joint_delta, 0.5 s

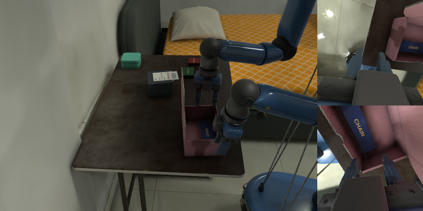R joints -12 5 103 1 -106 -56, 461 -131 112, 4 2 -100, 93 -38 2, 52. L joints -5 4 107 11 -100 -1, 490 140 136, 17 -20 -96, -17 -97 17, 34. Torso joints 716. Camera 763 884 828, -10 -82 -57, -99 15 -4

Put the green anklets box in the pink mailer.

R733451560524529557500 L499500500499500500500
